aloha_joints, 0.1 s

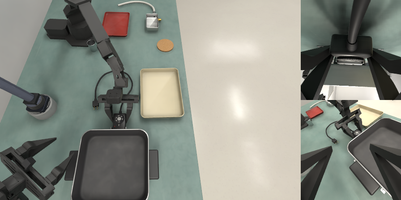R joints 61 -39 149 -1 12 -171, 215 -197 190, 42 74 -53, 83 -55 -12, 66. L joints 54 33 93 66 27 -87, 334 -49 35, 3 -74 -67, 100 5 -1, 49. Camera 460 -278 664, -1 46 -89, 100 5 1
[0.942, 0.571, 1.625, 1.148, 0.467, -1.519, 0.75, 1.057, -0.676, 2.595, -0.014, 0.205, -2.990, 1.00]

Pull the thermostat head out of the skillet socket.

[0.933, 0.557, 1.653, 1.176, 0.469, -1.554, 0.69, 1.057, -0.676, 2.595, -0.014, 0.205, -2.990, 1.00]
